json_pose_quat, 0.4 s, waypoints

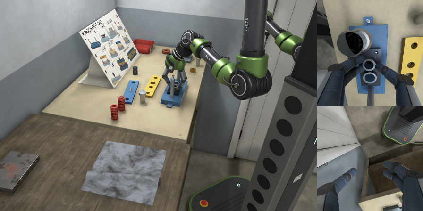R 446 -300 107, 0 0 -100, -50 87 0, 60, tips 0 -39 145, 12 38 146, -12 38 146. L 376 246 56, -4 -1 -100, 79 61 -4, 20, tips 0 18 144, 12 -19 146, -12 -18 146. Base. Camera -510 874 671, 70 -44 -56, -50 -86 4
{"right": {"position": [0.446, -0.300, 0.107], "rotation": [0.001, -0.258, 0.966, 0.002], "gripper": 0.060, "thumb": [0.000, -0.039, 0.145], "index": [0.012, 0.038, 0.146], "middle": [-0.012, 0.038, 0.146]}, "left": {"position": [0.376, 0.246, 0.056], "rotation": [0.014, -0.440, -0.898, 0.013], "gripper": 0.020, "thumb": [0.000, 0.018, 0.144], "index": [0.012, -0.019, 0.146], "middle": [-0.012, -0.018, 0.146]}, "base": [0.000, 0.000, 0.000]}

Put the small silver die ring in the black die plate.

{"right": {"position": [0.446, -0.301, 0.107], "rotation": [0.001, -0.258, 0.966, 0.001], "thumb": [0.000, -0.040, 0.145], "index": [0.012, 0.037, 0.146], "middle": [-0.012, 0.037, 0.146]}, "left": {"position": [0.376, 0.246, 0.055], "rotation": [0.014, -0.436, -0.900, 0.013], "gripper": 0.019, "thumb": [0.000, 0.020, 0.145], "index": [0.012, -0.020, 0.147]}}
